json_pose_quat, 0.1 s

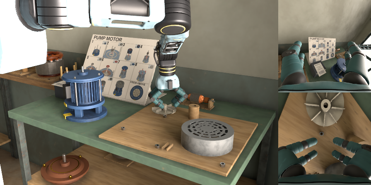R 506 -307 57, 7 -1 -100, 64 -77 5, 32, tips 19 -23 109, 19 25 111, -19 25 110, -19 -26 111. L 412 366 404, 80 -60 -7, -55 -77 31, 112, tips 19 66 131, 19 -66 131, -19 -66 131, -19 66 131. Base. Camera -441 -784 472, 80 51 -32, 54 -84 -1
{"right": {"position": [0.506, -0.307, 0.057], "rotation": [0.014, 0.940, 0.341, 0.031], "gripper": 0.032, "thumb": [0.019, -0.023, 0.109], "index": [0.019, 0.025, 0.111], "middle": [-0.019, 0.025, 0.110], "ring": [-0.019, -0.026, 0.111]}, "left": {"position": [0.412, 0.366, 0.404], "rotation": [0.316, 0.722, -0.118, 0.603], "gripper": 0.112, "thumb": [0.019, 0.066, 0.131], "index": [0.019, -0.066, 0.131], "middle": [-0.019, -0.066, 0.131], "ring": [-0.019, 0.066, 0.131]}, "base": [0.000, 0.000, 0.000]}

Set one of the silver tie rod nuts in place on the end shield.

{"right": {"position": [0.502, -0.308, 0.042], "rotation": [0.002, 0.945, 0.328, 0.003], "gripper": 0.027, "thumb": [0.019, -0.020, 0.109], "index": [0.019, 0.023, 0.109], "middle": [-0.019, 0.022, 0.109], "ring": [-0.019, -0.024, 0.109]}, "left": {"rotation": [0.316, 0.722, -0.119, 0.603]}}
